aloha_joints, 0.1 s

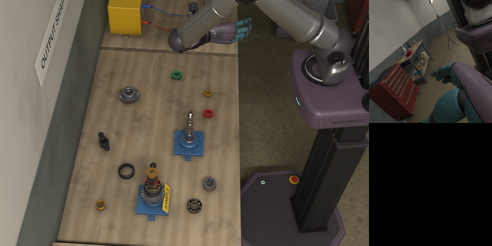R joints 4 52 -17 97 -35 98 -137, 310 -266 401, -45 -84 -31, -89 43 12, 96, tips 15 -12 123, 21 106 124, 4 106 125, -13 107 122, -28 104 102. Torso joints 914. Base. Camera 643 1057 1536, -8 -61 -78, -99 11 2
[0.075, 0.904, -0.300, 1.688, -0.613, 1.711, -2.383, 1.00, 0.015, -0.012, 0.123, 0.021, 0.106, 0.124, 0.004, 0.106, 0.125, -0.013, 0.107, 0.122, -0.028, 0.104, 0.102, 0.914, 0.000, 0.000, 0.000]

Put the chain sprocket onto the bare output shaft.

[0.074, 0.896, -0.301, 1.701, -0.614, 1.704, -2.379, 1.00, 0.015, -0.012, 0.123, 0.021, 0.106, 0.124, 0.004, 0.106, 0.125, -0.013, 0.107, 0.122, -0.028, 0.104, 0.102, 0.914, 0.023, -0.010, -0.038]
